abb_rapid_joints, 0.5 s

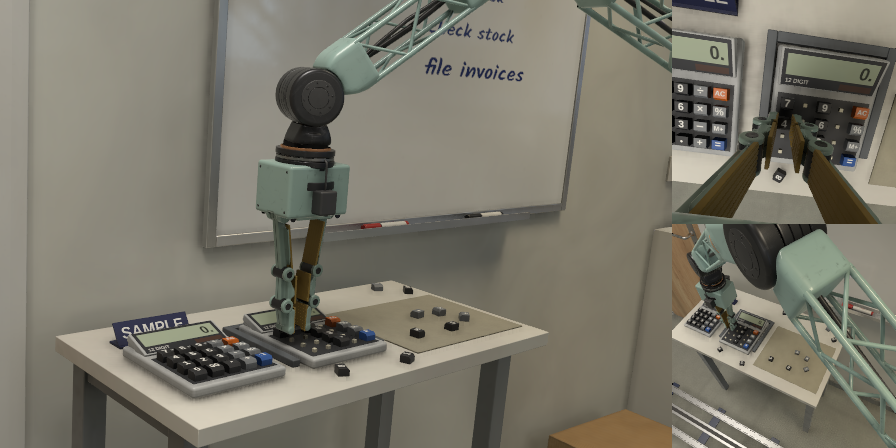R joints 23 61 68 0 52 67, 936 -385 862, 0 0 -100, -100 0 0, 19. Torso joints 152. Base. Camera 1763 560 1248, -68 -71 -19, -73 68 8
MoveAbsJ [23.0,60.9,67.6,-0.2,51.7,67.3], vmax, fine, tool0;
g_MoveTo 18.5;
Set_torso [151.5];
Set_base [0.0,0.0,0.0];

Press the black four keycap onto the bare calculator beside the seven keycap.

MoveAbsJ [23.2,60.9,68.1,0.2,50.8,66.8], vmax, fine, tool0;
g_MoveTo 0.0;
